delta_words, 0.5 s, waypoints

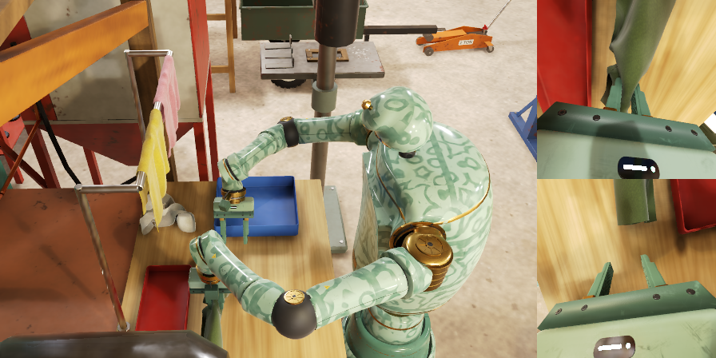R -97 1141 1023, 0 91 -42, -100 0 0, 50. L -135 1141 803, 1 100 0, 100 -1 1, 16. Base. Camera 1235, 0 66 75, 100 0 0

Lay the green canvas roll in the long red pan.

R left 57 up 7 away 20 tipnear 3 cw 14 tipleft 1 L left 122 up 6 near 6 tipleft 24 close 8 B500500500
